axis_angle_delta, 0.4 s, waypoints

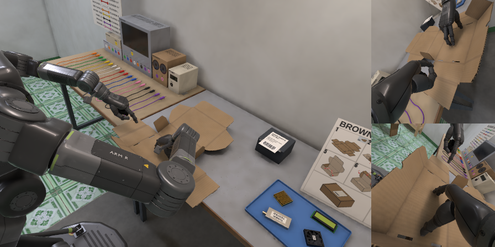R 450 -128 814, 2 4 -100, 13 99 4, 96, tips 15 -13 123, 24 106 124, 6 107 125, -10 40 66, -22 39 60. L 423 138 864, 9 -6 -99, -73 68 -11, 0, tips 33 -78 94, 29 -110 122, 5 -40 64, -10 -38 59, -22 -37 54. Base. Camera -13 -678 1555, 57 55 -61, 72 -69 6

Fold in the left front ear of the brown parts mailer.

right position: -0.3 -0.2 -1.4; rotation: -0.75 0.64 0.16 1.5; gripper: 9.0; thumb: -0.1 1.6 0.4; middle: -0.1 -0.9 0.3; ring: 0.0 -0.1 -0.1; little: 0.0 0.0 0.0
left position: -8.5 4.0 -3.6; rotation: -0.53 -0.18 0.83 1.2; thumb: 0.1 -0.1 0.1; index: 0.1 -0.1 -0.1; middle: 0.0 0.0 0.0; ring: 0.0 0.1 0.0; little: 0.0 0.0 0.0
base: 0.0 0.0 0.0
